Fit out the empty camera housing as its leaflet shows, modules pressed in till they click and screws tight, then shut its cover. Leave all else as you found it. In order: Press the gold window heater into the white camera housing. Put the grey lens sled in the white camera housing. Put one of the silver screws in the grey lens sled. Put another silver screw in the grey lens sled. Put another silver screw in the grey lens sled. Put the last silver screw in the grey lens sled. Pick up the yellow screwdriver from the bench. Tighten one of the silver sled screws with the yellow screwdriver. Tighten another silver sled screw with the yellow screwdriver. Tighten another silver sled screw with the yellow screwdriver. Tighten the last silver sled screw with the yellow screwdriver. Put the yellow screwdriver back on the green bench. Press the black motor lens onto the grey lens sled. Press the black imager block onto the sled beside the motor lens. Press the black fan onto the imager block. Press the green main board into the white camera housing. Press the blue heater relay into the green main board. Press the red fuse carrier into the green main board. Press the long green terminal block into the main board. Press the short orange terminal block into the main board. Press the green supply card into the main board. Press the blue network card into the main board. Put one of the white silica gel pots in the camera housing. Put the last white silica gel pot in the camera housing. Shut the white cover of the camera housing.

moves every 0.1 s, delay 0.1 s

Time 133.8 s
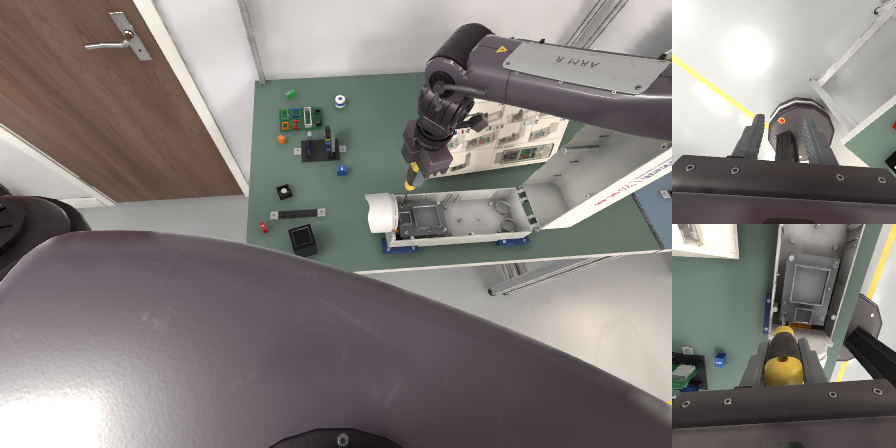C566 R544641341500600500528500404031e586543287 L378639293500600499577500564043e381528232 E520566

hold
hold
R502503498500500500500
R501501498500497500500
R500494498500497499500
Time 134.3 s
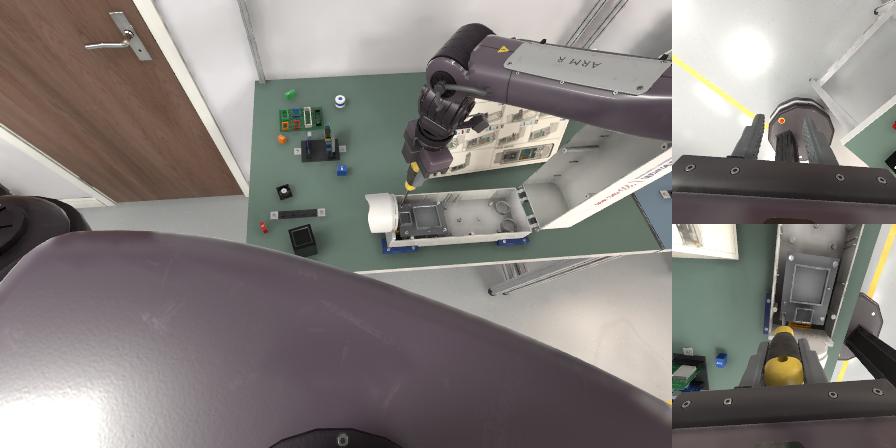C566 R545641341499600500528500404031e586543286 L378639293500600499577500564043e381528232 E520566

R499487497500494499500
R500486497500476500500
R502490496500457501500
R505492495500449501500e498480498
